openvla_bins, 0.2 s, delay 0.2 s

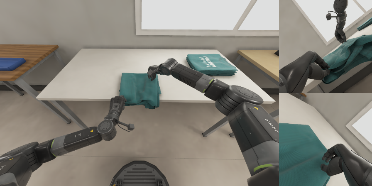R 85 -110 720, -8 54 84, -41 -78 47, 12, tips 15 34 124, 21 60 125, 4 61 125, -13 61 122, -28 63 109. L -96 53 616, 11 -6 99, -11 99 7, 0, tips 15 -38 125, 21 -51 126, 5 -50 126, -12 -47 121, -28 -49 109. Base. Head 0 42. Camera 1310, 0 -67 -75

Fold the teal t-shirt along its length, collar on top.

128 129 128 128 128 128 32 128 128 128 128 128 128 128 128 128 128 128 128 128 128 128 128 128 128 128 128 128 0 128 128 128 128 128 128 128 128 128 128 128 128 128 128 128 128 128 128 128 128
